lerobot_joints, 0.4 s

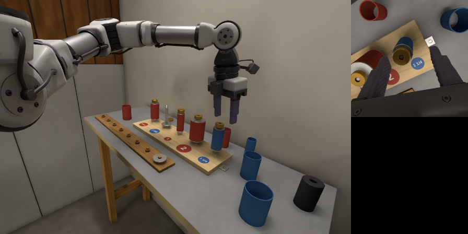R joints -21 108 85 110 79 82 -51, 633 -295 161, 12 -10 -99, -64 -77 0, 57. Torso joints 587. Base. Camera 137 -335 327, 86 36 -35, 40 -92 4
{"j1.pos": -20.8, "j2.pos": 107.8, "j3.pos": 85.0, "j4.pos": 110.2, "j5.pos": 78.8, "j6.pos": 82.5, "j7.pos": -51.0, "grip.pos": 52, "t1.pos": 586.8, "forward.pos": 0.0, "left.pos": 0.0, "turn_left.pos": 0.0}

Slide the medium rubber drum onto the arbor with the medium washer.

{"j1.pos": -4.2, "j2.pos": 108.2, "j3.pos": 88.3, "j4.pos": 101.0, "j5.pos": 76.8, "j6.pos": 84.9, "j7.pos": -56.5, "grip.pos": 52, "t1.pos": 585.6, "forward.pos": -0.1, "left.pos": 0.0, "turn_left.pos": 0.0}
